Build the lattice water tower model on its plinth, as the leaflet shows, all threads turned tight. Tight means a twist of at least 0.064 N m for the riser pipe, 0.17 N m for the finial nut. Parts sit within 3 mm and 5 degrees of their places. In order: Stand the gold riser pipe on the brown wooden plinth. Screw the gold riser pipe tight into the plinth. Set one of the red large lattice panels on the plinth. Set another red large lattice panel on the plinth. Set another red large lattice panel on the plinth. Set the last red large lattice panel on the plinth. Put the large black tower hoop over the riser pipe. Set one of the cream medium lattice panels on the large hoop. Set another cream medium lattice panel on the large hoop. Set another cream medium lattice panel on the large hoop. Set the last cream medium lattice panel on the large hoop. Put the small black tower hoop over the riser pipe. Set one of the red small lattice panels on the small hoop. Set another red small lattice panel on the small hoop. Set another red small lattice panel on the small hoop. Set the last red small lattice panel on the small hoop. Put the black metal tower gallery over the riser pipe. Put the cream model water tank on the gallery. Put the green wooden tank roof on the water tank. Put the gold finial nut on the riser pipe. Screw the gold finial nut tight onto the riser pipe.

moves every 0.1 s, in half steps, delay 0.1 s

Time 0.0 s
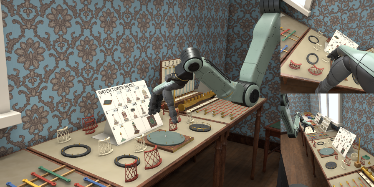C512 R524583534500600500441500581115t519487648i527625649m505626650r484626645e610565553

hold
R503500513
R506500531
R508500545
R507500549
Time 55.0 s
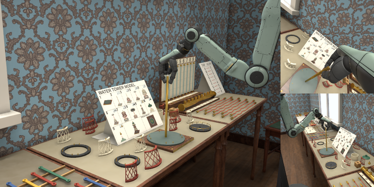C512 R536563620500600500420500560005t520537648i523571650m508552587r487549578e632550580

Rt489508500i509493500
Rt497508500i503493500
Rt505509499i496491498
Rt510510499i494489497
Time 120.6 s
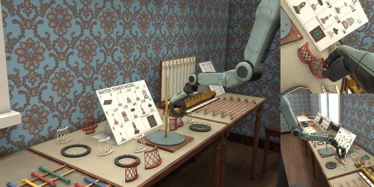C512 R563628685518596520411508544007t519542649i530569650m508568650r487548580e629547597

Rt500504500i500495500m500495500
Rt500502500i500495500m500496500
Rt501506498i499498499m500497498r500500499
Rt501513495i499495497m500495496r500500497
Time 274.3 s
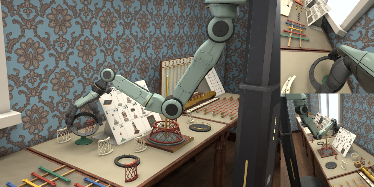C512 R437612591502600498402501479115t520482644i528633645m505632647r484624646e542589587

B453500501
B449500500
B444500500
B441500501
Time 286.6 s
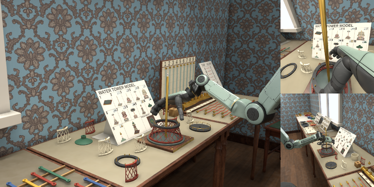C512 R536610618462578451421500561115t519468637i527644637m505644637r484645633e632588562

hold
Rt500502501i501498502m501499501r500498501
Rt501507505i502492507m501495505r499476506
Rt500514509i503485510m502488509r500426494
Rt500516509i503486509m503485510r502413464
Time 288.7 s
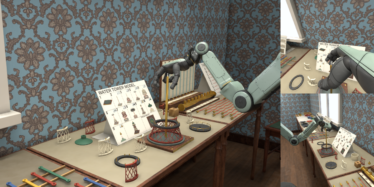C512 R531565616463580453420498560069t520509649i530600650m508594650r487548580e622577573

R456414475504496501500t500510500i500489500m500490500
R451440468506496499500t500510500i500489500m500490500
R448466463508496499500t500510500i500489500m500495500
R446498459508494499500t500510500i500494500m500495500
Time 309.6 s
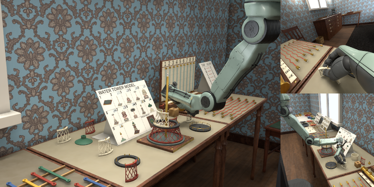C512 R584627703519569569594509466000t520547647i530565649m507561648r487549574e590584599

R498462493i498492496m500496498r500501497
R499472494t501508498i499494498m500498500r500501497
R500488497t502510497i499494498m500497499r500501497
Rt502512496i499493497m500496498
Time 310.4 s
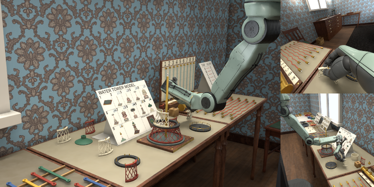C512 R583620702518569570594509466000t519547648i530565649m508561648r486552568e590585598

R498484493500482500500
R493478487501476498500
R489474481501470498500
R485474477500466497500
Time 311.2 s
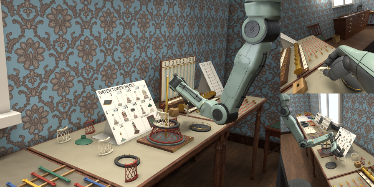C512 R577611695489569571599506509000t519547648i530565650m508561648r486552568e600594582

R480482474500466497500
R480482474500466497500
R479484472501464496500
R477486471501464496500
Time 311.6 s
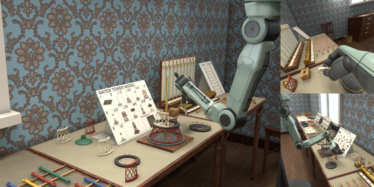C512 R572607689474570567595504532000t519547648i530565649m508561648r486552568e606598572

R477486471501464496500
R477486471501464496500
R477488471501464496500
R477488471501464496500
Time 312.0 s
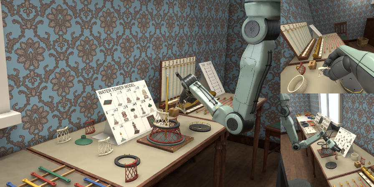C512 R566604682458571556580500560000t519547648i530565649m508561648r486552568e612600565

R476488473501464496500
R474490472501464496500
R475490470501464496500t503513495m499496498
R475490470501464496500
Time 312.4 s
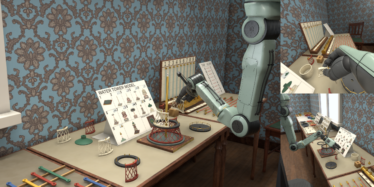C512 R559602675447573543560497580000t519547648i530565649m508561648r486552568e616600559

R473492470499464494500
R473494470499464494500
R473492470501464496500
R472492467501464496500
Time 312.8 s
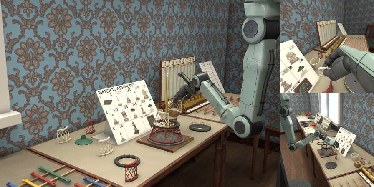C512 R554601668441575530539495592000t519547647i530565650m507561648r486552568e618601556

R472492467501464496500
R472494467499464494500
R469494468499464494500
R469494468500464497500
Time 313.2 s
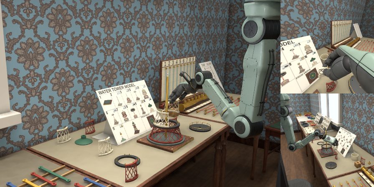C512 R547599660439578513512493599000t519547647i530565650m507561648r486552568e618601556

R471496466500464497500
R471496466501464496500
R471496466501464496500i498491496
R469496465498464496500
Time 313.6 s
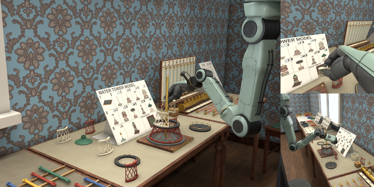C512 R540598651441580495481492598000t519547647i530565650m507561648r486552568e617601559

R469496465498464496500
R468496464500464497500
R468496464500464497500
R469496462500464497500
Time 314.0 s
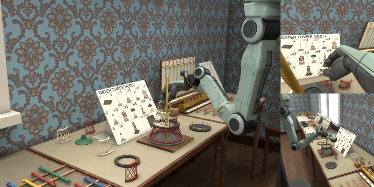C512 R533598642447582479455493589000t519547647i530564649m507561648r486552568e615600563

R469496462498462499500
R469496465498464499500
R472496467498466499500
R475498470498468499500
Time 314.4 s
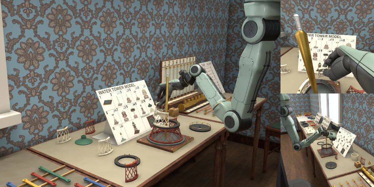C512 R526597633456583466432494573000t519547647i530564649m507561648r486552568e611599569

R482498478498472499500
R488498486498478499500m500497499
R498502490500486500500
R508514491
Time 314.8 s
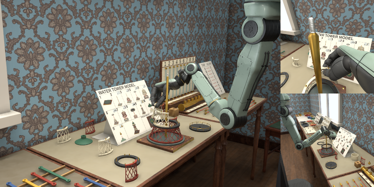C512 R523597628464583457419495558000t519547647i530564649m508561649r486552568e608597575

R511516493
hold
hold
hold
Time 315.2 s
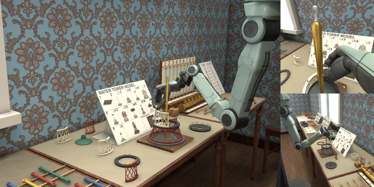C512 R524599627464583457418494557000t519547647i530564649m508561649r486552568e609598573

R503500497501502498500
R502502494504506495500
R503502493504508495500
R503502493504506498500
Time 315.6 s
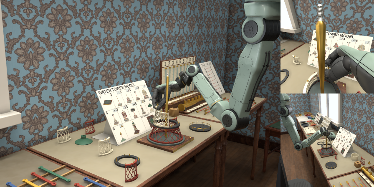C512 R525599627465584459420495559000t519547647i530564649m508561649r486552568e609598572

hold
R500500500501500498500
hold
hold
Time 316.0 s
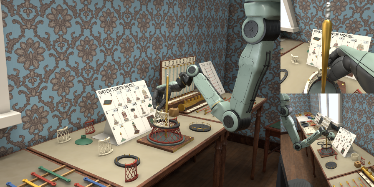C512 R525600626465585461421495561000t519547647i530564649m508561649r486552568e610599570

R500502500498502499500
R498504499500504497500
R498508499
R500510500
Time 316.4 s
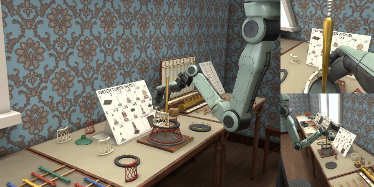C512 R525601626465586462422496562000t519547647i530564649m508561649r486552568e610599570

R502512501
R502512501
Rm500495498
hold
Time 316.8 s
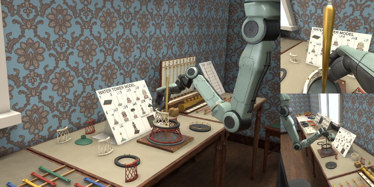C512 R525603626465586462422496562000t519547647i530564649m508562649r486552568e610599569

hold
R498504499t502510497i499494498m499497498
Rt501503499i500498499m500499499
R500502500t500499500i500501500m500501500
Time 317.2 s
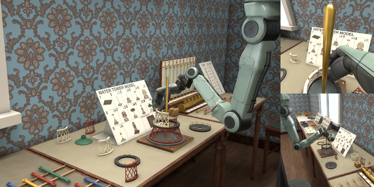C512 R525603626465586462422496562000t519547647i530564649m508561649r486552568e611599568

hold
Ri500501500m500501500
Rt500500499i500501500m500501500
Rt500498500i500503500m500503500
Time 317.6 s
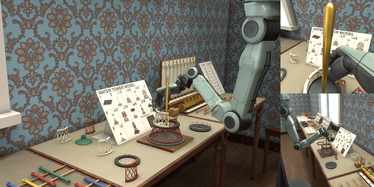C512 R525603626465586462422496562000t519545648i530566649m508563649r486552568e611599568

Rt500494500i500506500m500508500r500498503
Rt500492501m500510501r501497507
Ri500504501r501497508
Rt500498501r500499507
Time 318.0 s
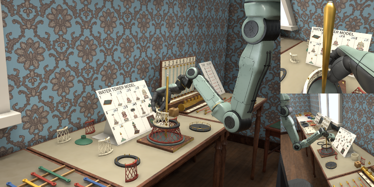C512 R525603626465586462422496562014t519538648i530571649m508572650r486549573e611599568

Rt500501501i500501501r500499505
hold
Rr500500502
hold
R502498501499500502500i500501500
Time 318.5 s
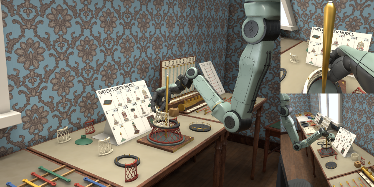C512 R525603626465586462422496562016t519538649i530573650m508574650r487548579e611599568

R508490506496500505500t500496500i500505500m500504500
R513482513495500506500
R514474514492500509500
R512468514490500510500
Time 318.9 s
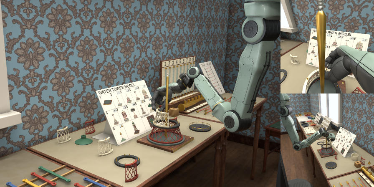C512 R526601627463584460422495562022t519536649i530576650m508577650r486549580e611599570

R504470514494500508500
R497474510
R477472507507498495500
R455466505514496488500
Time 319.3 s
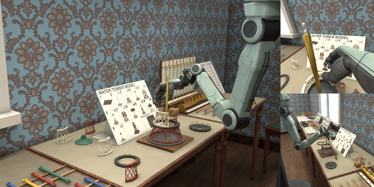C512 R527594630458580456422494563024t519534649i530578650m508578650r486549580e610598574

R437464498521494483500
R423462490526494480500
R421466480530494478500
R424476470532494479500
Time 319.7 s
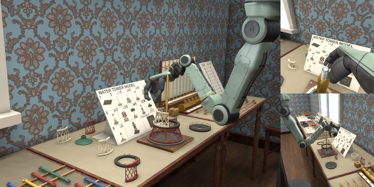C512 R515587630470590468419494558024t519534649i530578650m508578650r486549580e599594582

R430486456531494481500
R436496446531494481500
R440506437532494482500
R443512431532494482500
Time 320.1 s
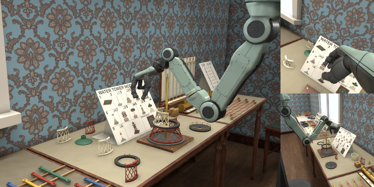C512 R500584622487599489416495553024t519534649i530578650m508578650r486549580e584590580

R446520423532494482500
R447526419532494482500
R448530415534496484500
R451532414534498484500
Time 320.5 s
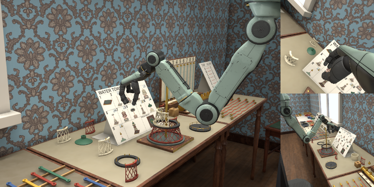C512 R488589607501599514412494548024t519534649i530578650m508578650r486549580e577590567

R453532418533498485500
R457528429530496488500
R466518452523498490500
R479510472515500494500
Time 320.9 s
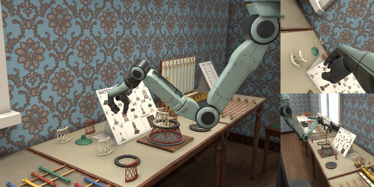C512 R478595590512592538411493545024t519534649i530578650m508578650r486549580e572589555

R490506487507498498500
R498502496503498500500
hold
hold
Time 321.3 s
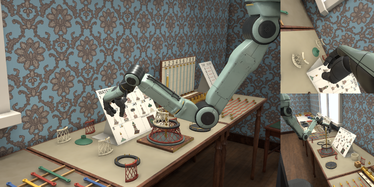C512 R475596587515588545410493544024t519534649i530578650m508578650r486549580e570588552

B501500500
B506500500
B515500500
R497502503 B525500500
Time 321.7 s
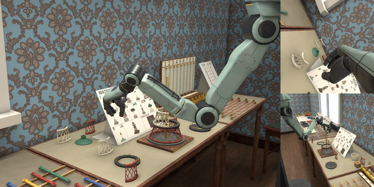C512 R474596587515588545410492544024t519534649i530578650m508578650r486549580e570588552

B535500500
B544500500
B550500500
B554500501
